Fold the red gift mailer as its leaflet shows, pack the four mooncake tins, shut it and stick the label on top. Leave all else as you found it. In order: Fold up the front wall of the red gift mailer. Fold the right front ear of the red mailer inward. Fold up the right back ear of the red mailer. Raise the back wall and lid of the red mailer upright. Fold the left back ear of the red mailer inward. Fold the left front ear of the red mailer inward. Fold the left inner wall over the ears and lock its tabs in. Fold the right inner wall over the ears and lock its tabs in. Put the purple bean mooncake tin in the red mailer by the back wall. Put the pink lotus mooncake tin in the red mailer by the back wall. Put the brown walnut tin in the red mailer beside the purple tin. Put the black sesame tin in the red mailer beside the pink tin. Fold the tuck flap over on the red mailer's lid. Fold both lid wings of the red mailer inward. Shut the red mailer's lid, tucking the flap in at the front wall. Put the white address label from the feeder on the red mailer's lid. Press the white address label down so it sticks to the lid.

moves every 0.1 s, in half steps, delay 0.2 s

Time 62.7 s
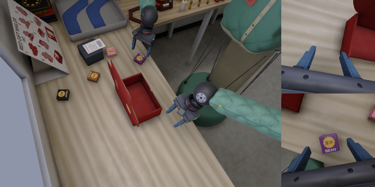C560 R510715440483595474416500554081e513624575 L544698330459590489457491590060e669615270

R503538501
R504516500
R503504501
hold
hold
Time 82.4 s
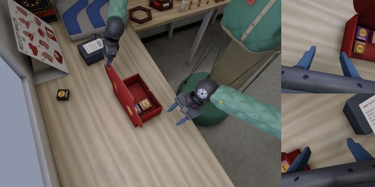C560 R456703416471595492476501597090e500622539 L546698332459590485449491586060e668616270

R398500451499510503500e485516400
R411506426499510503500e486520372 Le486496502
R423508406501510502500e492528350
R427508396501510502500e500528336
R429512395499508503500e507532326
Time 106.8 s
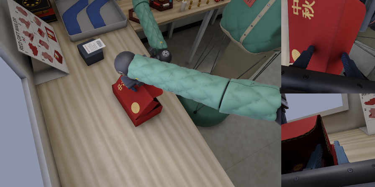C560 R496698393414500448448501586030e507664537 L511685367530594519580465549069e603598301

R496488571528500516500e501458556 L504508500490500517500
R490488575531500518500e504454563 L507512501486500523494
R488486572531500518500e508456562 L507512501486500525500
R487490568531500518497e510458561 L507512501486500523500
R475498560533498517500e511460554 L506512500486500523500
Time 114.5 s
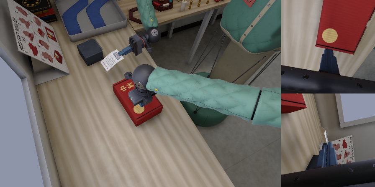C560 R483693416417514447488401493000e505630556 L510690344500600499585500553000e618590292

R576496402e480532366 L458522571
R576500400e488536365 L457522574
R574512401e497542365 L457522574
R568524407e504546377 L461520568
R541518442 L478512541
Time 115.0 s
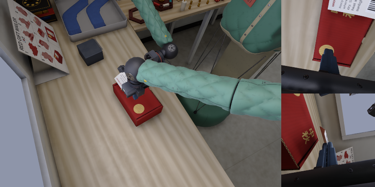C560 R503693389416514448488401493000e498638522 L502694357501600499585500553000e605592301

R516506481 L495500513
hold
hold
hold
hold
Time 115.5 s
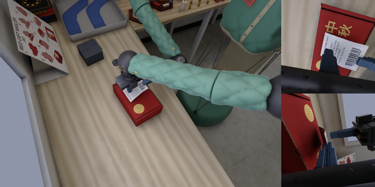C560 R512697376416514447488401493000e499644506 L496698366500600500584500554000e598594307

R497498499 L500500500
R497498499 L499500498
R500498500
R503498501
hold
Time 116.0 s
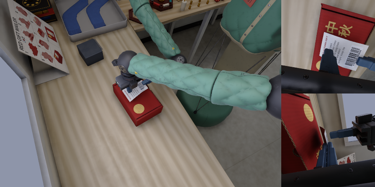C560 R512697376416514447488401493000e499644506 L496698366500600500585500553000e597595307

hold
R505512502501500502500 L505504502
R508526503 L506514504502502499500
R509536505 L503524503
R509536505e506524493 L503530501501500502500
R508526503e504514490 L503534501
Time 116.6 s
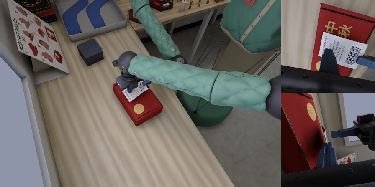C560 R512701377416514447488401493000e500647506 L496700366501600500585499553000e597597307

R504506500e501504493 L502534499
Re501504497 L503530501
R503496501501500502512 L503526501
R503492501 L502512499500500500500
R504490500500500500500
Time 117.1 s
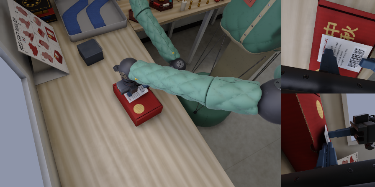C560 R513706377416514447488401493000e500649505 L496709367500600500585500553000e596602307

R514492507
R526494515500500500508
R537494522503500497500e502506504
R537490526505500491520e499496509
R515472541509500485500e493470540
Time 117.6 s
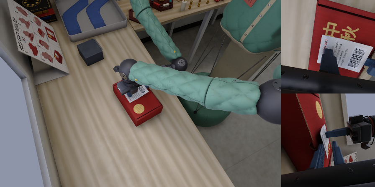C560 R517705379416514447488401492020e500649506 L496710367500600500585500553000e596602307

R490462560514500477500 L502504499
R472452568517500473500 L503492501
R463456567517500473500e496436597 L509480505498500501522e495492504
R456464566516500476500e503436596 L534478519497500503500e504484498
R450470568514502477500e508438598 L553488530498500505500e508488494
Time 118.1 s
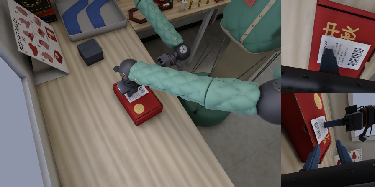C560 R517697391420532450474405483040e499640520 L496709367500600500585499553000e596602307

R449472566512502478500e513442594 L541512522
R447472565514500477500 L516524508501500502508
R444476564514500477500 L503510501500500500500
R449478560513500479500 L502486499500500500540
R471484536508500488500 L502480499500500500540
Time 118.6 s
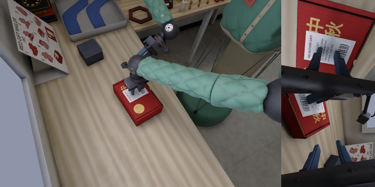C560 R503690409429554456454416471040e501624546 L504710371498600499585502553030e598599306

R494490511 L504482498500500500529
R502496499502500499500 L504494498
L504504498
L502516499
L502522499
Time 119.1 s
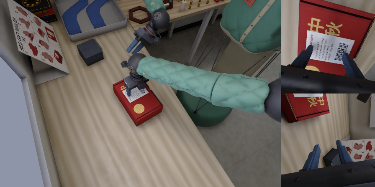C560 R496687417435564460446423466040e505618558 L504708371498600499585502553079e598598305

L503516501
hold
hold
hold
hold
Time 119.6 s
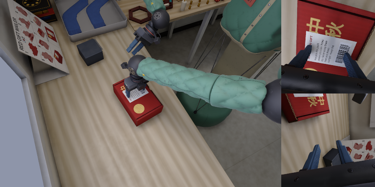C560 R496687417435564460446423466040e505618558 L503710371497600498585503553079e598600305

hold
R504496498
hold
hold
R504496498
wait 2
L509470496e504490498
L516434487500500500500e518464491
L541426464498500505500
L569448441495500509500
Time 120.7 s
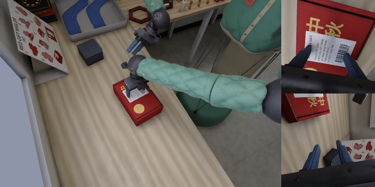C560 R496687417435564460446423466040e505618557 L504708371498600498585503553079e599598305

R506496498 L583460427494500511500e582474442
L579464429496500510500e581476450
L578464427495500509500e587480449
L579466429493500509500e591486452
Re497496493 L579464429493500509500e596486454
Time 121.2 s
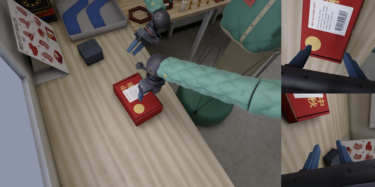C560 R496687417435564460446423466040e505618557 L520695357490599494584512553079e619587292

L573468436495500509500e590492461
L548478459
L519490484498500501500
hold
L499500503
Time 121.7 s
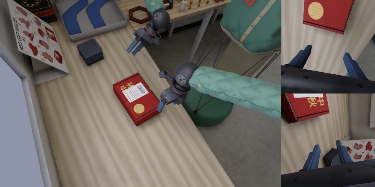C560 R496687417435564460446423466040e505617557 L538687340482598490583521552079e644582281

hold
hold
L505496502
L505496502
hold
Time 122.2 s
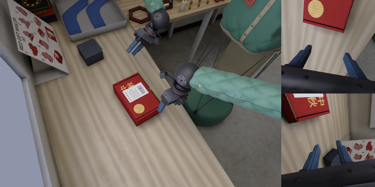C560 R496687417435564460446423465040e505617557 L538687340483598489583520552079e644582281

hold
hold
hold
hold
hold
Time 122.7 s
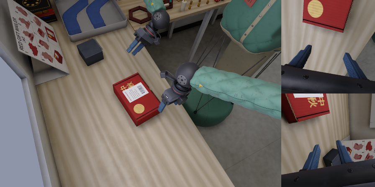C560 R496687417435564460446423466040e505617557 L538687340483598489583520552079e644582281

hold
hold
hold
hold
hold
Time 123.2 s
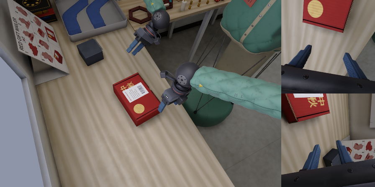C560 R496687417435564460446423466040e505617557 L538687340483598489583520552079e644582281

done
